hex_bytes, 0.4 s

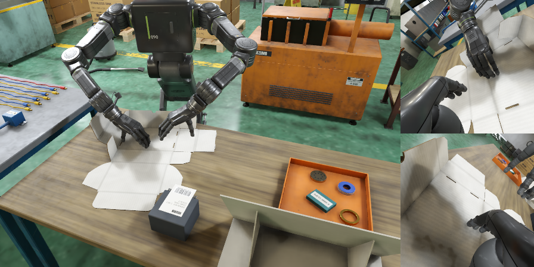R -306 762 1013, 2 100 -1, 97 -2 -24, 96, tips 15 -12 123, 21 103 125, 5 106 125, -12 106 122, -28 104 102. L -114 671 929, -11 99 -1, 99 11 11, 96, tips 15 12 123, 21 -106 124, 5 -106 125, -13 -107 122, -28 -104 102. Base. Camera 778, -2 59 81, 100 4 0

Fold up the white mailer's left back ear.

80B7F98C88008008000008008008008008008007F28057FF8008008008008008008118027F5800800800000800800800800800800800800800800800800800800800800800800
